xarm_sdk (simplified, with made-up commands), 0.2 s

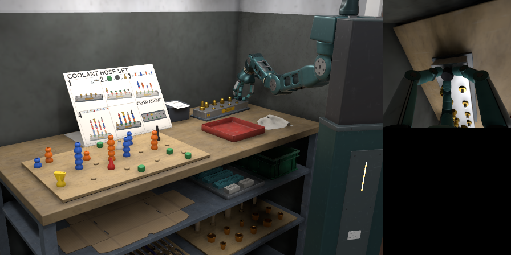R 765 96 62, 21 17 -96, -96 20 -17, 22, tips 0 -19 152, 17 10 151, -17 10 152. Base. Camera -1182 781 548, 93 -20 -31, -21 -98 2
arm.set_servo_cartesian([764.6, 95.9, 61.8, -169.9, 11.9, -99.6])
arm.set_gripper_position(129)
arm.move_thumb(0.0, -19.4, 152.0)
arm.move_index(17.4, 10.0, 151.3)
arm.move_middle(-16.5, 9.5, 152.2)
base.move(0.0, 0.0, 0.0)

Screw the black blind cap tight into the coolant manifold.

arm.set_servo_cartesian([764.1, 96.4, 62.4, -169.9, 11.9, -116.6])
arm.set_gripper_position(37)
arm.move_thumb(0.0, 7.2, 135.4)
arm.move_index(-13.7, -8.0, 128.3)
arm.move_middle(16.7, -10.0, 125.8)
base.move(0.1, 0.0, 0.0)
